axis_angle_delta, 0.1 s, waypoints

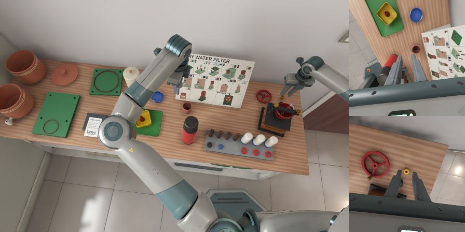R 738 -260 755, 0 0 -100, -9 -100 0, 30. L 632 356 1000, 0 0 -100, 94 -33 0, 25. Base. Camera 140 375 1827, 40 0 -92, -1 -100 0

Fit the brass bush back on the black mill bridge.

right position: 0.0 0.0 -2.5
left position: 0.0 0.0 -0.1; rotation: 0.18 0.98 -0.02 0.2
base: 0.0 0.0 0.0
